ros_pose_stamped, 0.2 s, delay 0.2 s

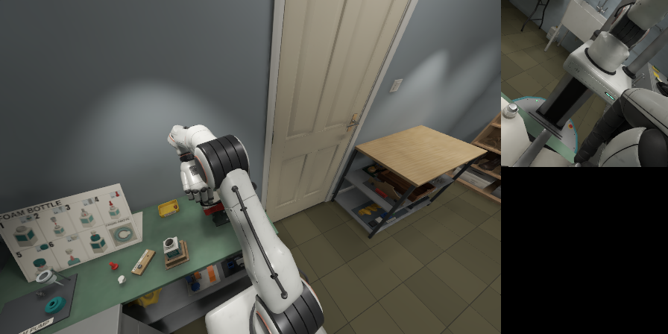R 553 48 213, -8 0 -100, -100 -4 8, 0, tips 13 67 171, 24 79 177, 9 64 91, -14 60 81, -31 59 74. Base. Camera 16 118 835, 67 -36 -65, -47 -88 0
pose: {position: {x: 0.5528, y: 0.0481, z: 0.2126}, orientation: {x: 0.721, y: -0.692, z: -0.028, w: 0.025}}
gripper: {position: 0.0000}
thumb: {thumb_x: 0.0132, thumb_y: 0.0671, thumb_z: 0.1707}
index: {index_x: 0.0240, index_y: 0.0786, index_z: 0.1769}
middle: {middle_x: 0.0090, middle_y: 0.0640, middle_z: 0.0906}
ring: {ring_x: -0.0141, ring_y: 0.0600, ring_z: 0.0812}
little: {little_x: -0.0307, little_y: 0.0586, little_z: 0.0736}
base: {forward: 0.0000, left: 0.0000, turn_left: 0.000}

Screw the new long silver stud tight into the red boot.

pose: {position: {x: 0.5563, y: 0.0446, z: 0.2316}, orientation: {x: 0.724, y: -0.689, z: -0.024, w: 0.024}}
gripper: {position: 0.0261}
thumb: {thumb_x: 0.0222, thumb_y: 0.0324, thumb_z: 0.1769}
index: {index_x: 0.0210, index_y: 0.0958, index_z: 0.1784}
middle: {middle_x: 0.0089, middle_y: 0.0617, middle_z: 0.1040}
ring: {ring_x: -0.0140, ring_y: 0.0570, ring_z: 0.0928}
little: {little_x: -0.0296, little_y: 0.0553, little_z: 0.0837}
base: {forward: 0.0002, left: -0.0001, turn_left: -0.001}
